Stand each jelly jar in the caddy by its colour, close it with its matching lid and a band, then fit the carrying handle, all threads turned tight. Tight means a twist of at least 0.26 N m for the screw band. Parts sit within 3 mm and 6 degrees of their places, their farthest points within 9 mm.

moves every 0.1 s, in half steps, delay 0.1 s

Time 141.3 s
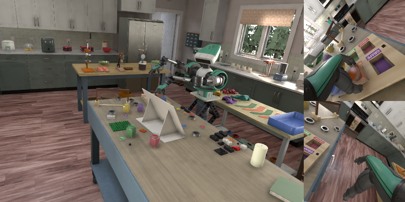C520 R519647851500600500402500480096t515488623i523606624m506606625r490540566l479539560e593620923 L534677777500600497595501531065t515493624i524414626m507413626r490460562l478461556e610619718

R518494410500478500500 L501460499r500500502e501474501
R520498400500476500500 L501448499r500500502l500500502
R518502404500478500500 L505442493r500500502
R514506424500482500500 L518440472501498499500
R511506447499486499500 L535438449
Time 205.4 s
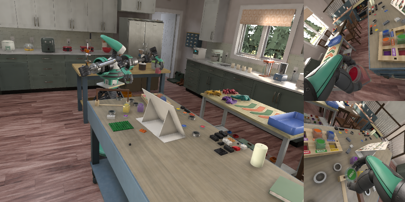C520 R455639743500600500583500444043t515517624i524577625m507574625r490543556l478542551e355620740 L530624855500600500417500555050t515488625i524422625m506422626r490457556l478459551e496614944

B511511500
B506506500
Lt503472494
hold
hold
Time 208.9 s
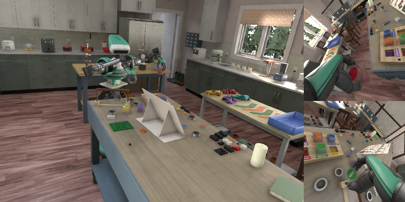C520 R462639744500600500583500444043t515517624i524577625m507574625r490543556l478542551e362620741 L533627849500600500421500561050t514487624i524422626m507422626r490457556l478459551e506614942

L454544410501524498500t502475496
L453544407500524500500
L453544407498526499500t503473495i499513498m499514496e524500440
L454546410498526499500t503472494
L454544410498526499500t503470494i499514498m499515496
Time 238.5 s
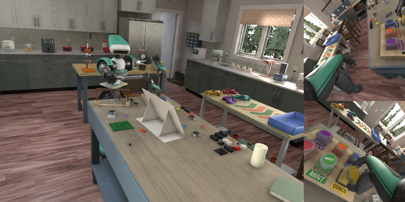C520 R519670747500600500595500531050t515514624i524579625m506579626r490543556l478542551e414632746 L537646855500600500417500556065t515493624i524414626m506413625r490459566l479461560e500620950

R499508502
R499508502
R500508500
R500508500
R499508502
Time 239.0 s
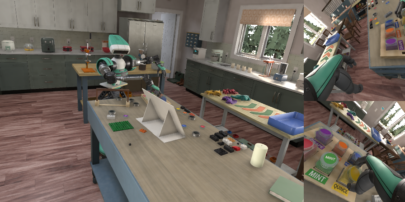C520 R519672747500600500595500530050t515514624i524579625m506579626r490543556l478542551e414633746 L537646855500600500417500556065t515493624i524414626m506413625r490459566l479461560e500620950

R497506501
R498508499
R498508499
R499508502
R499508502
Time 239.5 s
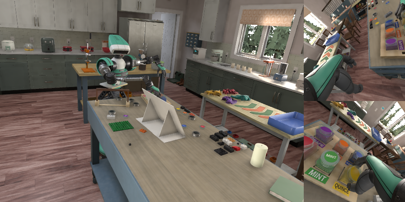C520 R519675747500600500595500530050t515514624i524579625m506579626r490543556l478542551e413634746 L537646855500600500417500556065t515493624i524414626m506413625r490459566l479461560e500620950

R499508502
R500508500
R500506500
R500506500
hold
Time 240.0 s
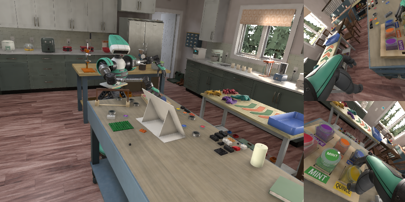C520 R519678747500600500595500530050t515514624i524579625m506579626r490543556l478542551e413636746 L537646855500600500417500556065t515493624i524414626m506413625r490459566l479461560e500620950

hold
R498502499t503528494i499487498m499486496
hold
R498504499t502522497i499490499m499489498
R498500499t500507500i500496500m500496500
R498498499500498500500t500499500i500501500m501500500
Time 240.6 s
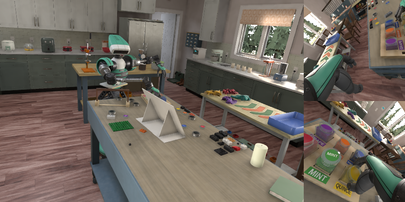C520 R519678747500600500595500530050t515514624i524580625m506580625r490543556l478542551e413636746 L537646855500600500417500556065t515493624i524414626m506413625r490459566l479461560e500620950

Rt500499500i500501500m501501500
Rt500499500i500502500m500502500
Rt499498500i500502500m500502500
Rt500494500i500505500m500505500r500499501l500499501
Ri500506500m500506500r500500503l500500503
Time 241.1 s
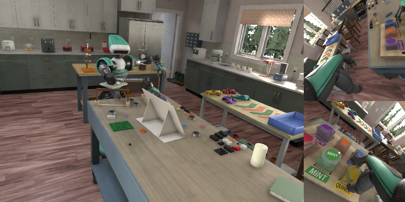C520 R519678747500600500595500531056t515511625i524583626m507583626r490543556l478542551e413636746 L537646855500600500417500556065t515493624i524414626m506413625r490459566l479461560e500620950

Rt500496500i500503500m500503500r500499504l500499504
Rt500499500r500497505l501498506e501492498
Ri500499500r500498506e497478496
R500498500t500501500l501500502e498468495
Rr500501503l500500502e498464495
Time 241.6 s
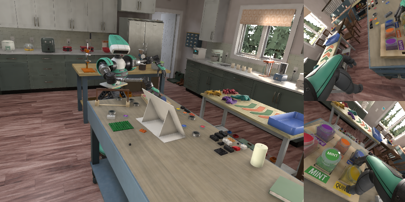C520 R519678747500600500595500531065t515506625i524587626m507587626r490540563l478540558e413634746 L537646855500600500417500556065t515493624i524414626m506413625r490459566l479461560e500620950

Rr500500502e497468496
Re499466497
Rl501499501
hold
hold
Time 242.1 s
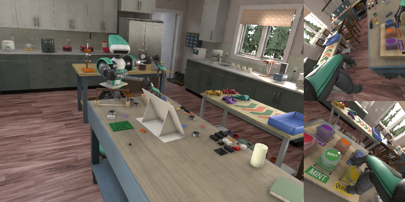C520 R519677747500600500595500531064t515507625i524587626m507587626r490540566l479539560e413626745 L537646855500600500417500556065t515493624i524414626m506413625r490459566l479461560e500620950

hold
R500496500
R500480500
R500462500t500498500i500502500m500502500
R500446500
R492440498500504500500
R464446478500514500500e459472484
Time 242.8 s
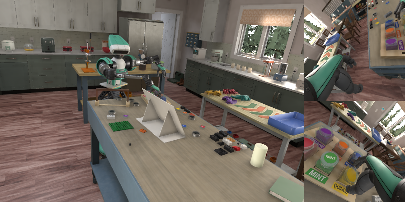C520 R519671747500600500595500531067t515506625i524588626m507588626r490540566l479539560e413624745 L537646855500600500417500556065t515493624i524414626m506413625r490459566l479461560e500620950

R432458457500526500500e423470473
R411470443500532500500
R404476439500532500500
R404482439502532501500
R407480441502532501500
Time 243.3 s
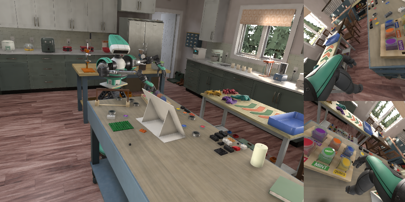C520 R502661737501600500599499511068t515505625i524588626m507589626r490540566l479539560e395618740 L537646855500600500417500556065t515493624i524414626m506413625r490459566l479461560e500620950

R408482439502532501500
R409484433499532502500
R416488425499532502500
R422494419499532502500e441498506
R427500413502534501500e452498508
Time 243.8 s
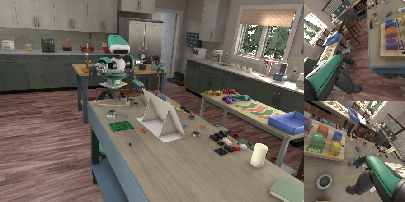C520 R477657718501600500598499479068t515505625i524588626m507589626r490540566l479539560e370619740 L537646855500600500417500556065t515493624i524414626m506413625r490459566l479461560e500620950

R432502409502534501500
R440514407500532500500
R447528406499532502500
R459544406499532502500
R470554407499532502500
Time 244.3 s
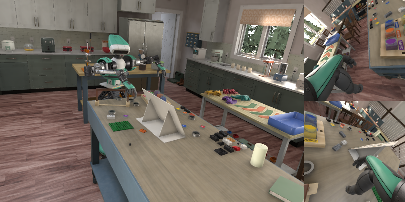C520 R463660697500600501589500454068t515505625i524588626m507589626r490540566l479539560e364620741 L537646855500600500417500556065t515493624i524414626m506413625r490459566l479461560e500620950

R477562407498532499500
R480564409498532499500
R480566413497532501500e540508490
R484564422499530502500e545506493
R488556440497522501500
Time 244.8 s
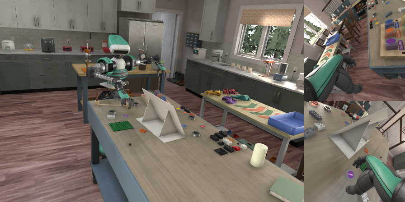C520 R456675673500600501572500431068t515505625i524588626m507589626r490540566l479539560e370622739 L537646855500600500417500556065t515493624i524414626m506413625r490459566l479461560e500620950

R494544462498512499500
R498526483
hold
hold
hold
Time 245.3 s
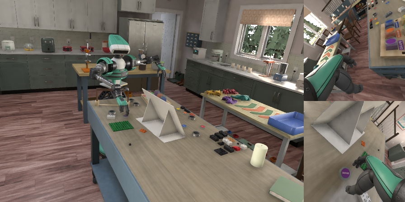C520 R454684664500600500565500424068t515505625i524588626m507589626r490540566l479539560e376625739 L537646855500600500417500556065t515493624i524414626m506413625r490459566l479461560e500620950

R510506506
R519514511
R521524512
R514528508t500502500i500498500m500497500
R507526504t500507500i500493500m500492500
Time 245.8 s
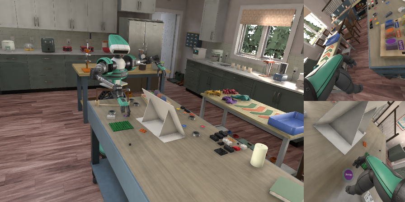C520 R457688666500600500565500424068t515505625i524588626m507589626r490540566l479539560e378626738 L537646855500600500417500556065t515493624i524414626m506413625r490459566l479461560e500620950

R502518501t500511500i500489500m500488500
Rt500510500i500489500m500488500
R500502500t500508500i500495500m500494500
R500500500t500498500i500496500
Rt501507499i499496499m499495498r500500499l500500499
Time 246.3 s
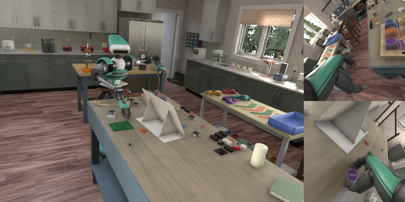C520 R458691666500600500565500424047t515515625i524577626m507576626r490540566l479539560e379627738 L537646855500600500417500556065t515493624i524414626m506413625r490459566l479461560e500620950

Rt501518497i499491499m499491497r500500497l500500497
Rt502527494i499489498m499488496l501500497
Ri499489498r500500497
Rt502527494i499485497m500486496r500500497l501501497
R499496502
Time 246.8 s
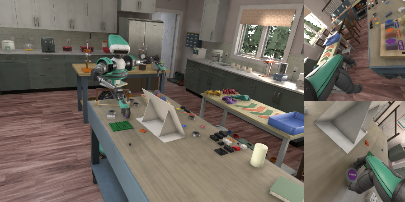C520 R458691666500600500565500424043t515517624i524576626m506575625r490540563l479539557e379627738 L537646855500600500417500556065t515493624i524414626m506413625r490459566l479461560e500620950

R503480506t501526494r500500497l500500498
R509460517t501524495i498487498m500487497r500501497l500500498
R524448543t501522496i498488498m500489498l500500498
R538448572500498500500t501520496i498489498r500501498l500501498
R547450588t501517497i499490498m500491497r500501498
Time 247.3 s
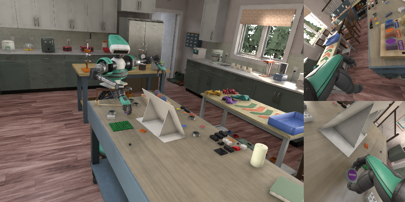C520 R461683672500600500565500424043t515516624i524575626m506574626r490541558l479540553e376625739 L537646855500600500417500556065t515493624i524414626m506413625r490459566l479461560e500620950

R550452590500496500500t501515498i499492499m500492498l500501499e493478501
R550454590t501514498r500501499l500501499
R550454590502496501500t501514498i499493499m500493498r499501499
R549454592l500501499
R549452592r499501499
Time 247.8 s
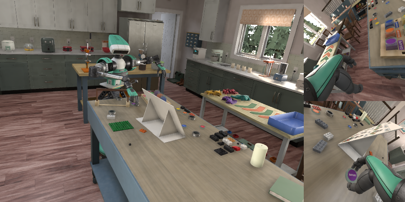C520 R474671695500600500567500426044t515515625i524575626m506574626r490542556l478541551e375620739 L537646855500600500417500556065t515493624i524414626m506413625r490459566l479461560e500620950

R549454592500498500500
R549456592500496500500t501516498i499492499e531476499
R551464593
R552472596502496501500
R553484597
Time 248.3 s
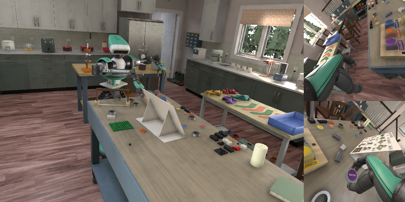C520 R486661719500600500568499427044t515515625i524575626m506574626r489543556l478542551e382616739 L537646855500600500417500556065t515493624i524414626m506413625r490459566l479461560e500620950

R553492598500496500500
R553498598500496500500t500514497e561488507
R554500599e566486514
R554498599503498499500e569488516
R553502598500496500500t501519497i499491498m500491498e569490520
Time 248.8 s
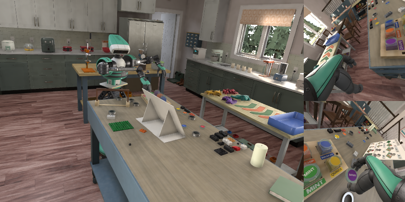C520 R500660744500600500570500429044t514515624i524575626m506574626r489543556l478542551e396613741 L537646855500600500417500556065t515493624i524414626m506413625r490459566l479461560e500620950

R553500598500496500500t502523496i499490498m500490497e571492524
R553504598t502524496i499489498m500489497e576492531
R553506598501498498500e576494536
R554506599501496498500t502521496m500490497e576494540
R553508598500496500500t502520496i498490498e576496548
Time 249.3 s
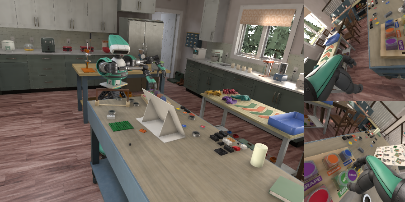C520 R513661769500600500572500431043t514516624i524575626m506574626r489543556l478542551e415610748 L537646855500600500417500556065t515493624i524414626m506413625r490459566l479461560e500620950

R553508598t501518497i498491498m500491497
R552512596500498500500t501517498m500492498
R548514589501498498500
R537518569t501520497m500491498
R523520545501498498500t502522496
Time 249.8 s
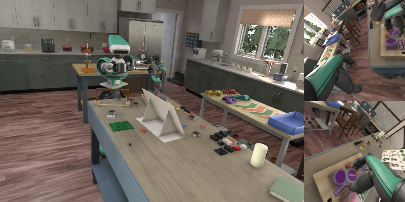C520 R527664795500600501574500432044t515515625i524575625m507574626r489543556l478542551e436612764 L537646855500600500417500556065t515493624i524414626m506413625r490459566l479461560e500620950

R509514521
Rt501520496
R500498500t501519496
Rt501518497
hold
R497502501497500501500t501520496
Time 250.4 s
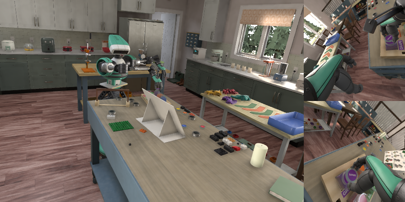C520 R528666798501600501574500433044t515516624i524575625m507574626r489543556l478542551e438613765 L537646855500600500417500556065t515493624i524414626m506413625r490459566l479461560e500620950

R493506501495500502500e503494504
R495508502e501494503
R497508501497500501500
R498508499
R498512499
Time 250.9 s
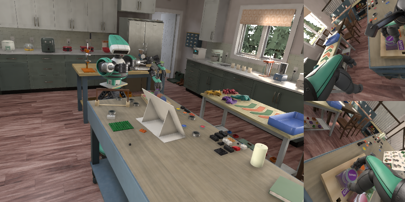C520 R528668798500600498574499433043t515516624i524575625m507574626r489543556l478542551e439613766 L537646855500600500417500556065t515493624i524414626m506413625r490459566l479461560e500620950

R500510500
R500510500
hold
R500498500
Rt502520496i499489498m499489496
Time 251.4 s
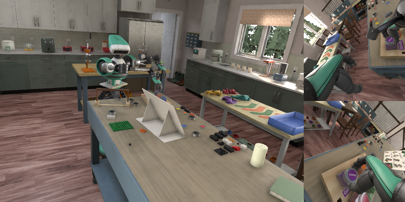C520 R528670798500600498574499433043t515516624i524575625m507574626r489543556l478542551e439614766 L537646855500600500417500556065t515493624i524414626m506413625r490459566l479461560e500620950

R500500500
hold
Rm500490497
hold
Rt501520497i499490499m500491498
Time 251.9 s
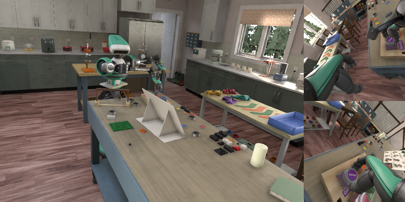C520 R528670798500600498574499433043t515516624i524575625m506574625r489543556l478542551e439614766 L537646855500600500417500556065t515493624i524414626m506413625r490459566l479461560e500620950

Rt500509499i500495499m500496499
R497500501499498502500t500499500i500500499m499500500
Ri500501500m500501500
R500500500500498500500t500499500i500502500m500501500
Rt500498500m500502500
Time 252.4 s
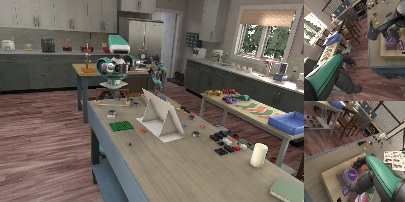C520 R527670798499600498575499433047t515514624i524577625m506575626r489543556l478542551e439614766 L537646855500600500417500556065t515493624i524414626m506413625r490459566l479461560e500620950

Rt500497500i500503500m500503500
Rt500494500i500507500m500509500r500498503l500499501
Rt500496500m500507500r500498506l501498505
Rt500498500r501498506l501498504
Rr500500503l501499506
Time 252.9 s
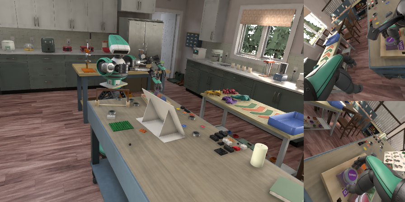C520 R528670798499600498575499434060t515509624i524584625m506584626r490540561l478540555e439614766 L537646855500600500417500556065t515493624i524414626m506413625r490459566l479461560e500620950

Rr500500502
R498494499t500498500i500503500m501503500r500500502l500499504
R498476499t500493500i500508500m501509499r500500502l500500502
R492460489t500493500m500508500r500500502
R476460457m500505500r500500502
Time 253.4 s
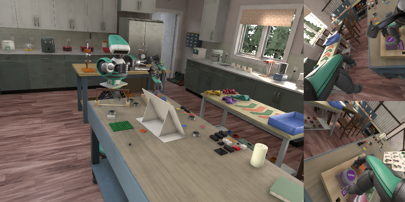C520 R527667797500600498575499434069t515505624i524589625m507589625r490540564l478539559e438613766 L537646855500600500417500556065t515493624i524414626m506413625r490459566l479461560e500620950

R457474421r500500502
R447484402e429492435
R445490398e422492438
R445492398e421498444
R446494401502498501500e418504449
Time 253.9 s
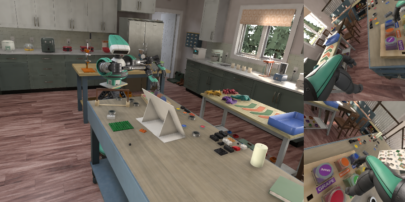C520 R516662776500600498575499434075t515501624i524592625m506592626r490540566l478539559e424610753 L537646855500600500417500556065t515493624i524414626m506413625r490459566l479461560e500620950

R447494402e420508455
R446494401e421506465
R444494400e424508471
R444492400e421506476
R443496401e424510480
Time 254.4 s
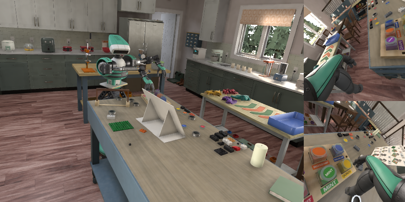C520 R503660751500600499575499434075t515501624i524592625m506592626r490540566l478539559e403612742 L537646855500600500417500556065t515493624i524414626m506413625r490459566l479461560e500620950

R438496406e425512486
R432496409e421512490
R427498413e421512494
R426498415502498501500e423512498
R424500416e427514503
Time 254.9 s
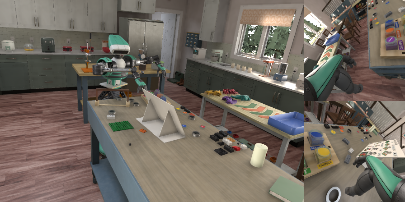C520 R484659725500600499576500435075t515501624i524592625m506592626r490540566l478539559e379615739 L537646855500600500417500556065t515493624i524414626m506413625r490459566l479461560e500620950

R424500416e431514505
R423504417e436514508
R421510421e439514511
R416518425
R414526433500500500500
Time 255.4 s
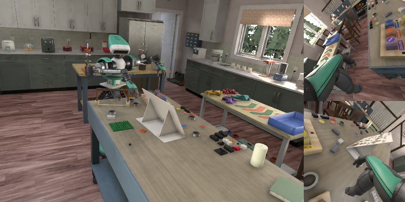C520 R464661704499600499576500435075t515501624i524592625m506592626r490540566l478539559e362619741 L537646855500600500417500556065t515493624i524414626m506413625r490459566l479461560e500620950

R412532437
R412538441
R410540445
R409542446
R410542447502498501500
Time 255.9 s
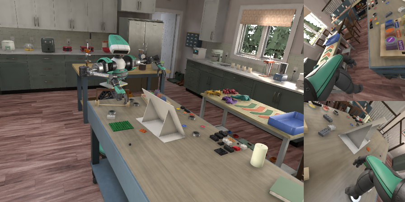C520 R443670690500600499576500435075t515501624i524592625m506592626r490540566l478539559e351622745 L537646855500600500417500556065t515493624i524414626m506413625r490459566l479461560e500620950

R413542447
R422544451
R440540464
R462534478
R484518491
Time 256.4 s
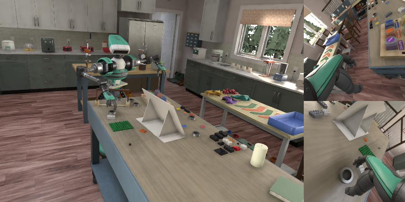C520 R423681678499600500577501436075t515501624i524592625m506592626r490540566l478539559e343624750 L537646855500600500417500556065t515493624i524414626m506413625r490459566l479461560e500620950

R497506498
hold
hold
R513506505
R522512510
R522524510
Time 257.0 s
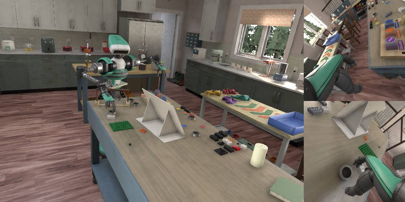C520 R424683678499600500577501436075t515501624i524592625m506592626r490540566l478539559e343624750 L537646855500600500417500556065t515493624i524414626m506413625r490459566l479461560e500620950

R513532505t500503500i500496500m500497500
R505532503t500509500i500491500m500492500
R502522501t500513500i500487500m500488500
R500510500t500512500i500489500m500488500
Rt500507500i499496500m500497499r500500499
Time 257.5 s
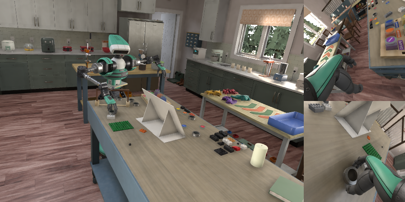C520 R427689679499600500577501436060t515509624i524583625m506585626r490540566l478539559e345625748 L537646855500600500417500556065t515493624i524414626m506413625r490459566l479461560e500620950

Rt501516498i499493499m500495498r500500497l501500498
Rt502527495i498488498m500490497
Rt502528494i499486498m500488497r500500497l501500497
R500500500t502528494i499482498m499485497r500500497
Rl500500498
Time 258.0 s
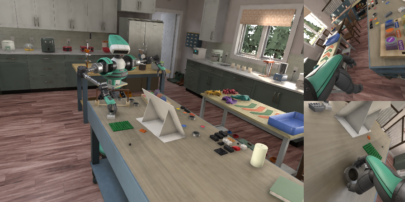C520 R427690679499600500577501436050t515515624i524581625m506580625r490540562l479540556e345625748 L537646855500600500417500556065t515493624i524414626m506413625r490459566l479461560e500620950

Rt503528494r500500497l500500498
R499496502t503528494i498484497m500487497l500500498
R501478503t503526495i498485498m500488498r500501497l500501498
R505454507t502524496i498486498m500489498r500501497l500501498
R514428524500498500500t502523496i499487498m500490498l500501498
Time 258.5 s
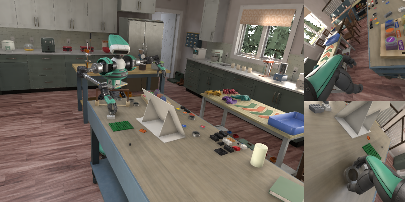C520 R427686680499600500577500436051t515514624i524580625m506580625r490541558l478540553e344624749 L537646855500600500417500556065t515493624i524414626m506413625r490459566l479461560e500620950

R521410540t502521496r500501498l500501498
R525402549500496500500i499488499m500491498
R527402550t501520497r500501499l500501499
R527402550500496500500t502523496i499487498m500490498r499502499
R529402551t502525495i498485497m500489497
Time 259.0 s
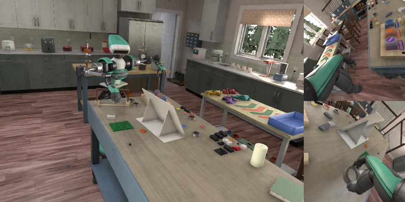C520 R433664690499600499578500438051t515514624i524580626m506580625r490542556l478542551e342623750 L537646855500600500417500556065t515493624i524414626m506413625r490459566l479461560e500620950

R529402551503496499500
R531404552i498486498
R532410557502496501500t502526495
R536420566500496500500t502527495i499485498m500489498
R544450580500496500500
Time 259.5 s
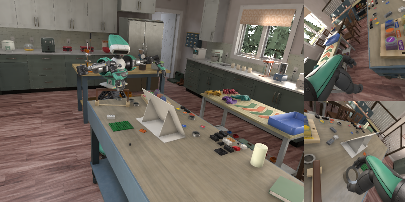C520 R440640704500600500580500440051t515514624i524580625m506579625r490543556l478542551e346621748 L537646855500600500417500556065t515493624i524414626m506413625r490459566l479461560e500620950

R549480592
R553500598500496500500
R554506599t502525495i499486498
R555510598502496501500
R553512594
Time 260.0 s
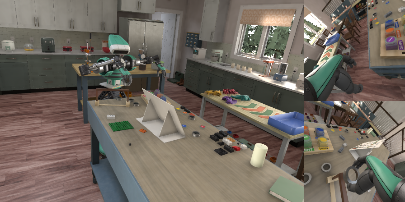C520 R454637731500600500582500442051t515514624i524580625m506579625r490543556l478542551e354619744 L537646855500600500417500556065t515493624i524414626m506413625r490459566l479461560e500620950

R543512579t502524496m500490498
R529508558500498500500e521474496 Le502500501
R515504531t502523496i498487498
hold
R499504502t502522496
